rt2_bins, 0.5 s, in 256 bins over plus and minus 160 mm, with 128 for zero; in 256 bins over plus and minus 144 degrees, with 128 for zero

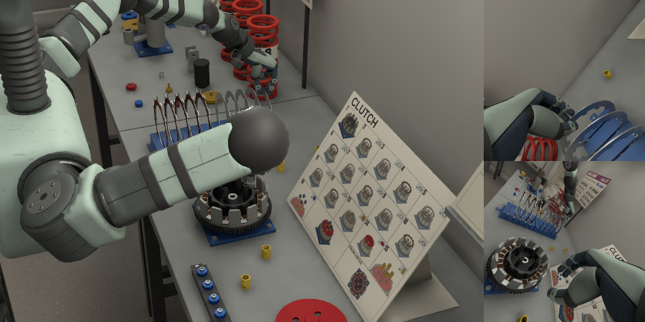R 453 52 193, -2 19 -98, 63 77 13, 30, tips 13 18 104, 20 60 105, 5 61 105, -8 34 56. L 624 463 143, 1 1 -100, -100 0 -1, 7, tips 13 -28 105, 20 -48 106, 5 -48 106, -9 -34 56. Base. Camera 52 -1069 1054, 26 78 -57, 95 -32 -1

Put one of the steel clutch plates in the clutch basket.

0 128 128 128 128 128 128 162 128 128 128 128 128 128 128 128 128 128 128 128 128 128 128 128 128 128 255 128 121 125 127 133 127 128 132 126 128 128 128 128 128 128
